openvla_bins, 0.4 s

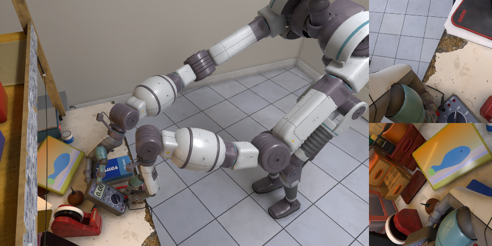R -316 205 1020, 2 90 -43, -74 31 60, 25, tips 22 34 153, 29 79 154, 6 80 154. L -195 253 1044, -70 47 54, -68 -67 -29, 0, tips 21 -51 152, 30 -67 154, 6 -68 154. Camera 945, 0 -74 -67

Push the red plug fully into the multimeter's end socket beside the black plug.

128 128 128 128 128 128 22 128 128 128 128 128 128 128 128 128 126 124 128 126 128 128 0 128 124 128 128 131 127 128 131 128
